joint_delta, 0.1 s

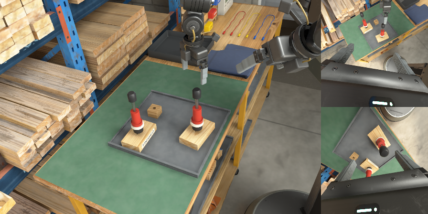R joints 112 34 -115 114 -71 11 144, 485 -245 313, 0 0 -100, -42 91 0, 110. L joints 135 45 -88 144 -53 11 -51, 383 105 560, 36 -58 -73, -93 -28 -24, 110. Torso joints 890. Camera 648 690 982, -2 -75 -66, -99 10 -9

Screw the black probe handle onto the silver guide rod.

R522524490494492518467500 L501502500499500502498500
